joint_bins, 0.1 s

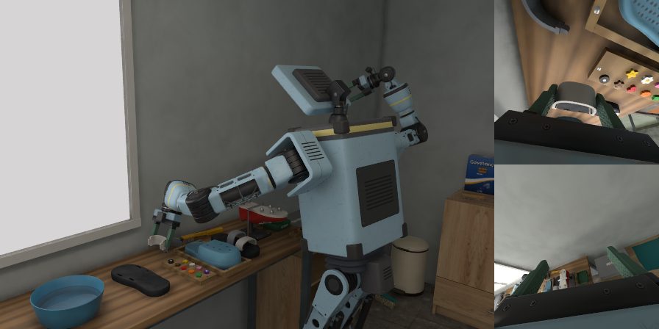R joints 37 91 40 106 -71 91 33, 330 -466 1446, 82 29 -49, 10 -92 -38, 110. L joints 61 50 -54 76 -136 101 -58, 482 505 888, -11 42 -90, -97 -25 0, 71. Torso joints 501. Base. Camera -888 1270 1544, 73 -65 -22, -66 -75 1

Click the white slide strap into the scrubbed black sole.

128 128 128 128 128 128 128 255 123 134 129 138 131 128 133 158 128 128 128 128
